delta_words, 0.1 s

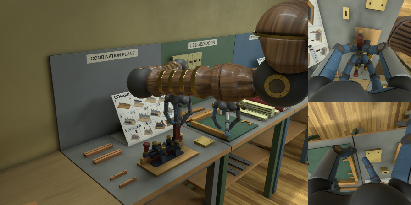R 388 614 1360, 0 100 0, -98 0 18, 30, tips 0 -25 179, 147 0 157, 0 25 179, -146 0 157. L 123 559 1292, 0 100 0, 100 0 8, 26, tips 0 24 179, 22 0 179, 0 -21 179, -21 0 179. Base. Camera 728, 0 33 94, 100 -1 0

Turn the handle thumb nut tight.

R right 0 close 1t500500500i501500499m500500500r500500500 L right 0 close 15t500501501i495500500m500506500r505500500 B500500500
